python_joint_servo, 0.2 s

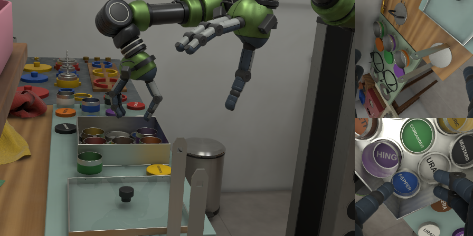R joints -18 7 79 28 -112 47, 430 -56 92, 5 2 -100, 90 -43 3, 50, tips 0 -34 145, 12 33 147, -12 33 147. L joints 26 -23 138 0 -111 0, 369 360 286, 62 31 -72, -65 -31 -69, 126, tips 0 75 145, 12 -74 147, -12 -74 147. Torso joints 826. Base. Camera 605 1118 457, -23 -93 -30, -97 22 7
right.servo_j([-0.314, 0.125, 1.372, 0.495, -1.950, 0.819])
right.gripper.move(0.050)
right.move_thumb(0.000, -0.034, 0.145)
right.move_index(0.012, 0.033, 0.147)
right.move_middle(-0.012, 0.033, 0.147)
left.servo_j([0.448, -0.402, 2.402, -0.004, -1.929, 0.002])
left.gripper.move(0.126)
left.move_thumb(0.000, 0.075, 0.145)
left.move_index(0.012, -0.074, 0.147)
left.move_middle(-0.012, -0.074, 0.147)
torso.move(0.826)
base.move(0.000, 0.000, 0.000)

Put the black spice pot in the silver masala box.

right.servo_j([-0.219, 0.114, 1.418, 0.322, -1.975, 0.517])
right.gripper.move(0.051)
right.move_index(0.012, 0.034, 0.147)
